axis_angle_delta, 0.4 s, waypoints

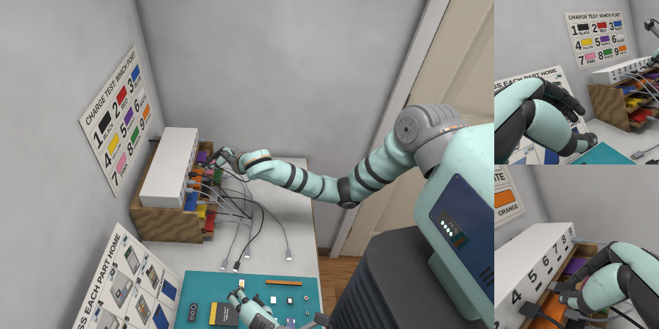R 493 -485 202, 81 -15 -57, -22 -97 -6, 3, tips 13 28 105, 14 50 106, 6 37 53. L 453 -66 208, 3 -72 -69, -78 42 -47, 26, tips 13 -20 104, 18 -58 105, 4 -58 105. Base. Camera 509 192 875, -14 -69 -71, -98 19 0

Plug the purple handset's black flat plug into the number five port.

right position: 1.6 -0.4 -0.8; rotation: 0.82 -0.38 -0.43 3.6; gripper: 0.0; thumb: 0.1 0.6 -0.2; index: 0.0 -0.6 -0.3; middle: 0.0 0.0 0.0
left position: 0.0 0.0 0.0; gripper: 2.6; thumb: 0.0 0.0 0.0; index: 0.0 0.0 0.0; middle: 0.0 0.0 0.0
base: 0.0 0.0 0.0
